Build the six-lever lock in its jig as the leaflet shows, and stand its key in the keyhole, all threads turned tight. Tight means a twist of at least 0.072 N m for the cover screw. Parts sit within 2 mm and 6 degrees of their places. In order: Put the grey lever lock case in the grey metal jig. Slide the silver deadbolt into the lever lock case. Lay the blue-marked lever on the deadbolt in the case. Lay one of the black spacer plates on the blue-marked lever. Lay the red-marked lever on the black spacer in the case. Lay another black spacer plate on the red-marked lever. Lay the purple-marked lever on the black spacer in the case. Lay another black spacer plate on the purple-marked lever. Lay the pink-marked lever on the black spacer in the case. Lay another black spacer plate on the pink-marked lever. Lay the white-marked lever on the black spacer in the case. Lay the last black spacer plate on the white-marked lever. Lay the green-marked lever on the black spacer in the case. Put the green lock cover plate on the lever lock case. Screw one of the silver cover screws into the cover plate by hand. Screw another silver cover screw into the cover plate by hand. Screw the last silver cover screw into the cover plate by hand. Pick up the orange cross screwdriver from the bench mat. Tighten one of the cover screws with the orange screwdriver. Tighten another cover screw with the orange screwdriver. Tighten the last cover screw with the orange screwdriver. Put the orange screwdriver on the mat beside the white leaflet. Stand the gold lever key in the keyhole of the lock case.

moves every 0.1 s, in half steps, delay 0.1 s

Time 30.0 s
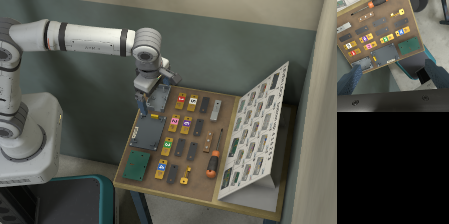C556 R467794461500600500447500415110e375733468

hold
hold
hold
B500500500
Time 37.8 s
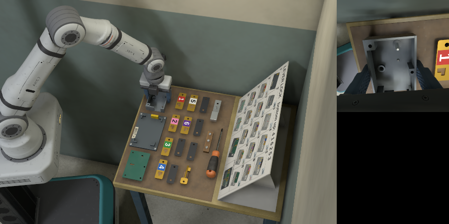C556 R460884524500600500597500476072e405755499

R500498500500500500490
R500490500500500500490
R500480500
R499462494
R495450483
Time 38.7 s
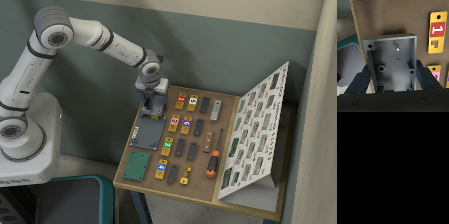C556 R457876511500600500597500476072e399748492

R473502409
R476500414
R482500437
R489500460
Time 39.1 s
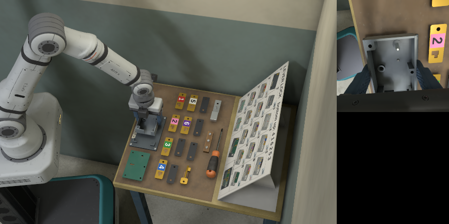C556 R452877492500600500597500475072e397744483

R493498479
R497498488
hold
hold
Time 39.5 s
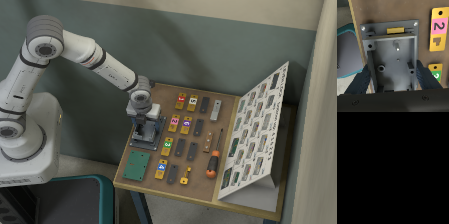C556 R451877488500600500597500475072e396744480

hold
hold
R498498499500500503500
R497500500501500506500
R497502500501500508500
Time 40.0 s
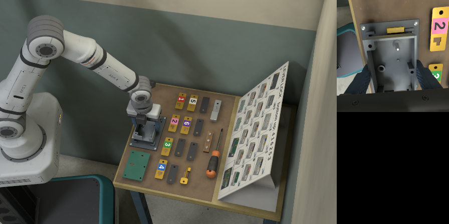C556 R451877488499600500597501476072e397744479

R498504499498500512500
R498504499500500510500
R498504499501500506500
R498502499500500503500
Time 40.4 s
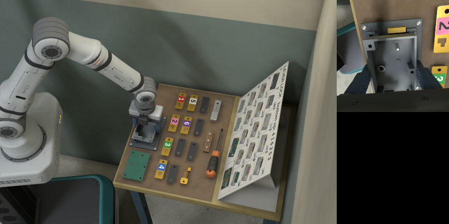C556 R450879488492600500597508475072e400746480

R500504500
R502504504
R501500506
R499498504503500500500
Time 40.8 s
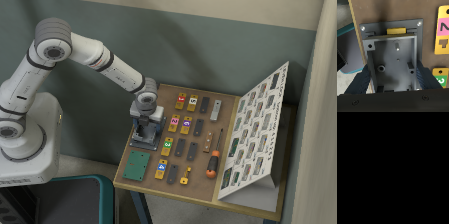C556 R450880488491600500597509475072e401747480

R500500500504500498500
R503500500504500498500
R504500498
R504500498499500494500
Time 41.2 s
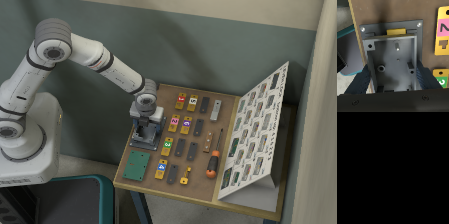C556 R451880488492600502597509475072e401747479

R501502498499500489500
R501502498497500488500
R501502498498500490500
hold
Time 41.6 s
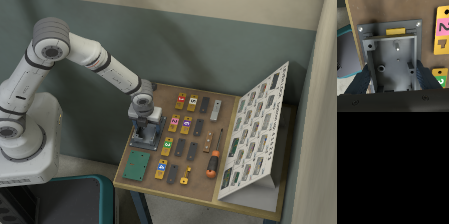C556 R451881488498600501597502475072e400746480

R502498501500500497500
hold
hold
R500500500
R500502500
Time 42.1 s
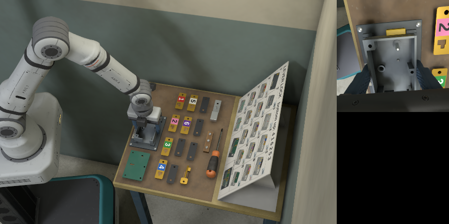C556 R451882488500600500597500475072e399746480

R498504499
R498504499500500500511
hold
hold
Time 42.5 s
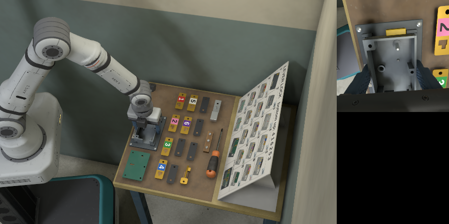C556 R451883488500600500597500475072e400746480

hold
hold
hold
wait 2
R500490500
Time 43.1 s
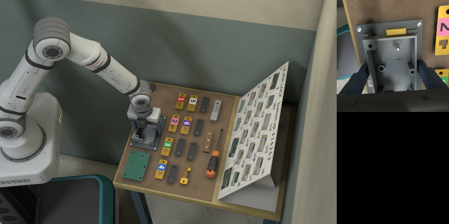C556 R451883488500600500597500475083e400746480

R502476501
R504456501
R515446504500500500460
R547460512500500500460
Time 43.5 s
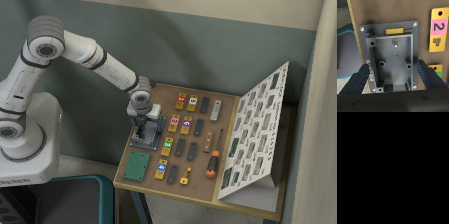C556 R451876488500600500597500475083e397744479

R581484521499502502460
R599500523499502502467
R601502525
R599502523
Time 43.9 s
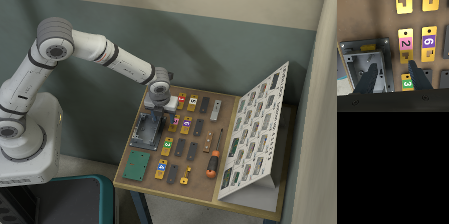C556 R469872493500600500597500475049e402748481

R601504525501502498500
R601506525
R599504523
R598502525
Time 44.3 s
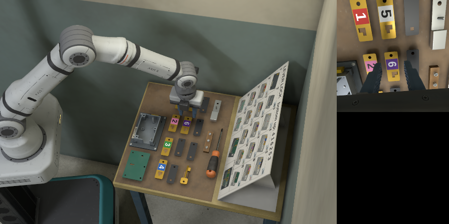C556 R491873498500600500596500474038e414760484

R595504525500502500500
R579504520
R558502514
R537498509
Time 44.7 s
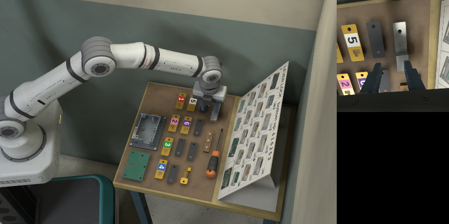C556 R509874503499600500596501473038e426775487

R522498505
R510500503
hold
R500498500
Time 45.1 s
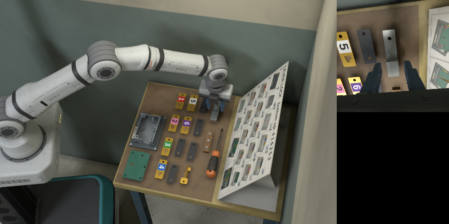C556 R513874504499600500596501473038e429781488

hold
hold
hold
R499510502
R499522502500498500500
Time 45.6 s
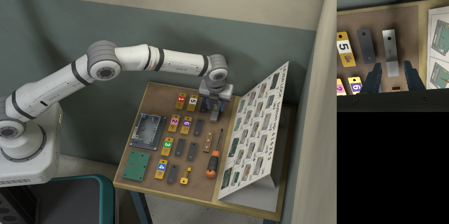C556 R513874504500600500596500473038e429781488

R499532502
R499532502501498498500
R497526500500498500500
R498516499500498500500
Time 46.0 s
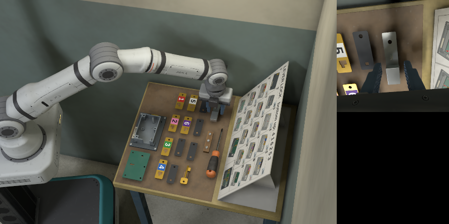C556 R513881504500600500597500474038e430783488

R500510500
hold
hold
R500500500500500500462
hold
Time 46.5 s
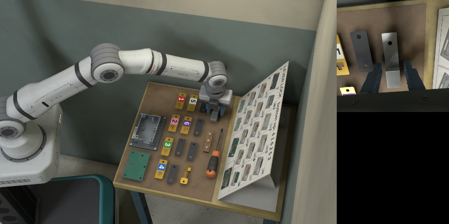C556 R513883504500600500597500475038e430785488

hold
hold
hold
hold
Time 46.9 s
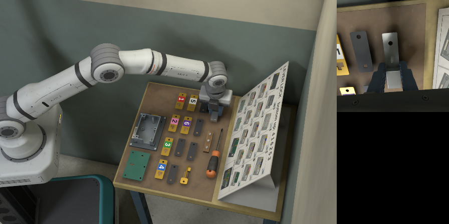C556 R513883504500600500597500475024e431785488

R499498502
R499490502
R498478499
R495458496
R485444493
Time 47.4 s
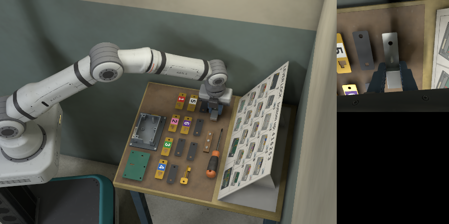C556 R513880504500600500597500475023e430784488

R453454482
R419474470
R402490462
R400498461
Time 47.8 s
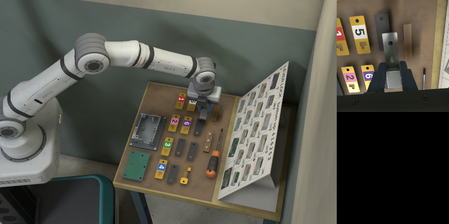C556 R501872499500600501597500475023e422770486

R400502461
R400502461
R399502463
R401502464
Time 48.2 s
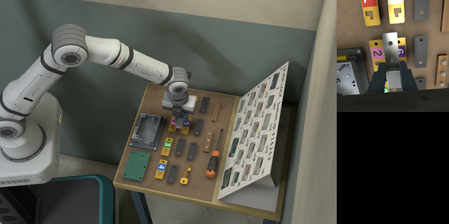C556 R479873491500600501597500475023e410755481

R402500462
R405500462
R421500470
R444502478
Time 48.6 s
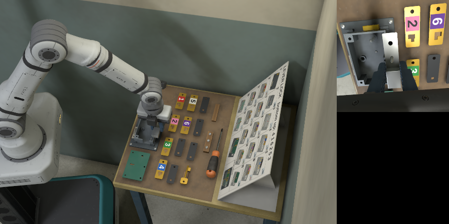C556 R458873483500600501597500475023e399745477

R464502487
R478500492
hold
hold
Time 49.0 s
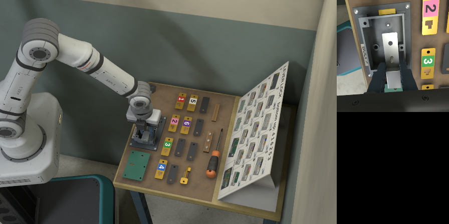C556 R451874480500600500597500475023e394742475

hold
R500500500
R498500499500500503500
R498504499501500508500
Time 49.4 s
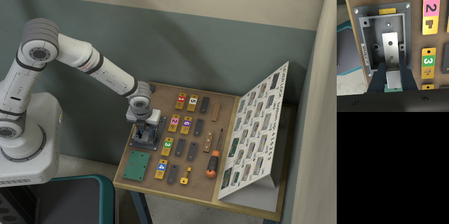C556 R451874480500600500597500475023e394742475

R500506500504498511500
R500506500504498511500
R498504499504500511500
R498502499501500508500
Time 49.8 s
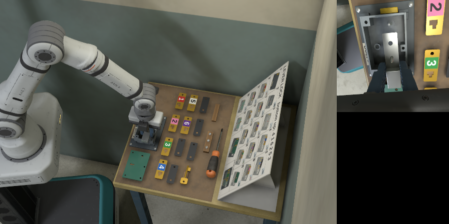C556 R451875480492600503597509476023e397744475

R500502500501500506500
R499504502
R500506500
R500506500
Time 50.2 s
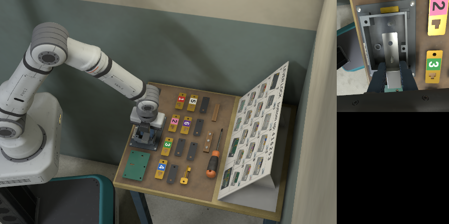C556 R451876480488599503596512476023e400746474

R501502498
R503500500
R503500500498500499500
R503502500498500493500
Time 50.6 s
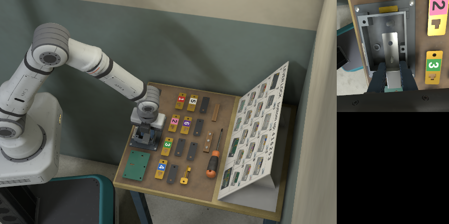C556 R451877480488599503596512476023e400746474

R503502500497500485500
R501502498495500483500
R500502500496500486500
R500500500499500492500
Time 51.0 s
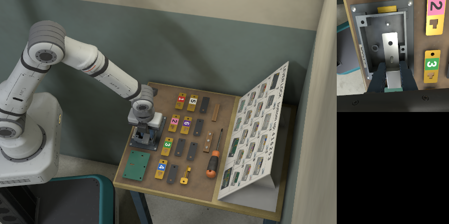C556 R451878480498600500597502475023e398745475

hold
hold
R500500500
hold
R500502500
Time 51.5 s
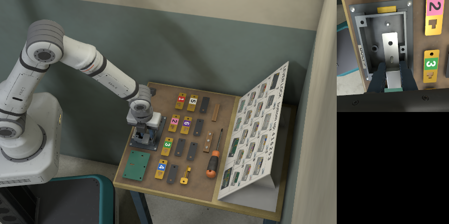C556 R451878480500600501597500475023e397744475

R500506500
R500514500
R500518500
R500514500
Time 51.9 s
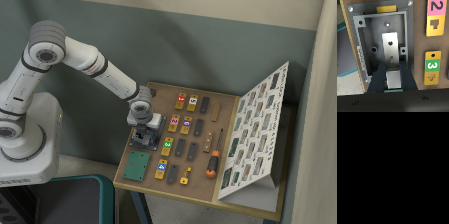C556 R451880480500600501597500475023e398745475

R500510500
hold
R500502500500500500510
R498500499498500499504
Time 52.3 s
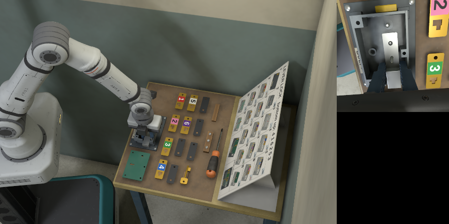C556 R451882480500600501597500475023e400746475

hold
R503498500500500500500
hold
R500500500
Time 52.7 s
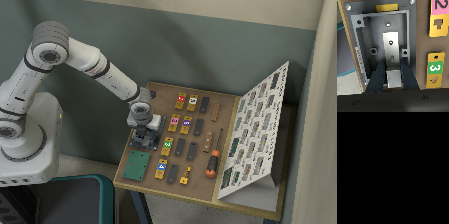C556 R451882480500600500597500475027e400746476

hold
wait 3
R500488500
R500476500
R503458493
